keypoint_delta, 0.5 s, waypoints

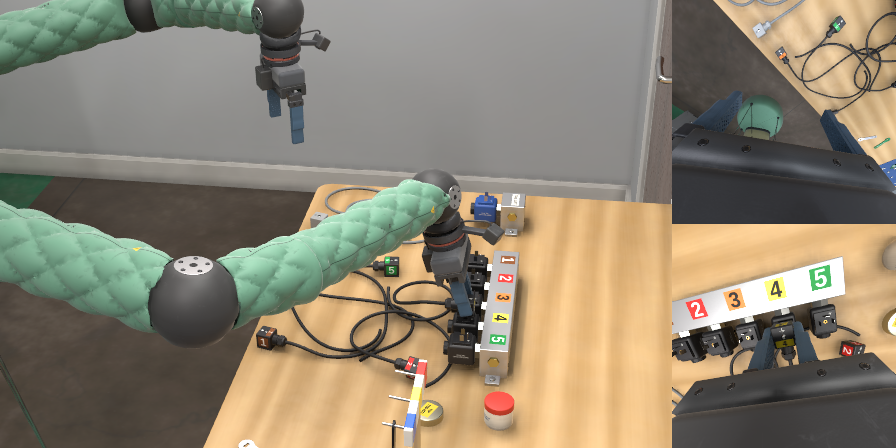R 171 1066 1500, 26 96 -6, -20 -1 -98, 27. L -127 854 1775, 0 100 0, 37 0 -93, 110. Camera 1148, -2 52 86, 100 4 0

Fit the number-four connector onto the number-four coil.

R499518500494501474505501527 L499499500
